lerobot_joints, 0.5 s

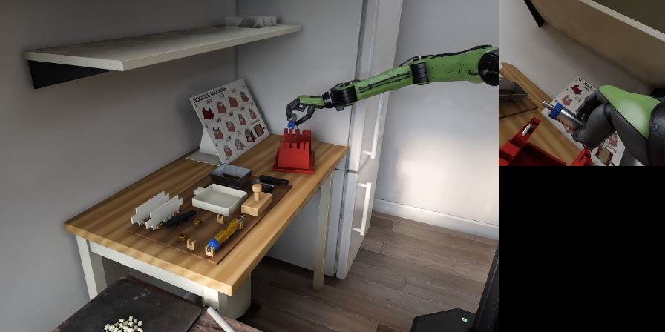R joints -16 78 83 -18 86, 525 -635 1002, 50 -24 -83, 76 -35 55, 22, tips 16 30 124, 25 66 125, 6 66 125, -10 43 56. Torso joints 730. Base. Camera 1043 753 1467, -22 -89 -41, -97 24 0
{"j1.pos": -16.0, "j2.pos": 78.1, "j3.pos": 83.1, "j4.pos": -17.7, "j5.pos": 85.6, "grip.pos": 22, "thumb_x.pos": 15.6, "thumb_y.pos": 29.5, "thumb_z.pos": 123.8, "index_x.pos": 24.8, "index_y.pos": 65.9, "index_z.pos": 125.1, "middle_x.pos": 6.4, "middle_y.pos": 66.3, "middle_z.pos": 125.0, "ring_x.pos": -10.1, "ring_y.pos": 42.7, "ring_z.pos": 55.7, "t1.pos": 729.6, "forward.pos": 0.0, "left.pos": 0.0, "turn_left.pos": 0.0}

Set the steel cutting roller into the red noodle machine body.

{"j1.pos": -12.1, "j2.pos": 71.4, "j3.pos": 81.5, "j4.pos": -17.5, "j5.pos": 78.1, "grip.pos": 7, "thumb_x.pos": 19.5, "thumb_y.pos": 64.6, "thumb_z.pos": 107.8, "index_x.pos": 21.8, "index_y.pos": 48.0, "index_z.pos": 119.1, "middle_x.pos": 5.1, "middle_y.pos": 48.6, "middle_z.pos": 117.3, "ring_x.pos": -10.1, "ring_y.pos": 42.4, "ring_z.pos": 56.1, "t1.pos": 729.7, "forward.pos": 0.0, "left.pos": 0.0, "turn_left.pos": 0.0}
